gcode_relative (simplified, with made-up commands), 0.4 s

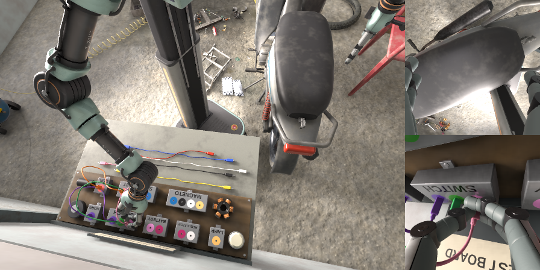R 227 -650 61, -3 -67 -75, 94 24 -24, 0, tips 0 -4 143, 12 -2 142, -12 14 147. L 501 328 220, 0 0 -100, 0 -100 0, 126, tips 0 75 145, 12 -74 147, -12 -74 147. Base. Camera 501 -447 844, -32 24 -91, 76 64 -10

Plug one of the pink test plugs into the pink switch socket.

T1 G91 G1 X1.8 Y0.6 Z6.1 A0.0 B0.0 C0.0 S22.1
T1 M100 (thumb) 0.0 -39.2 16.0
T1 M100 (index) 0.0 30.7 10.6
T1 M100 (middle) 0.0 30.3 10.4
T2 G91 G1 X0.3 Y-0.7 Z0.1
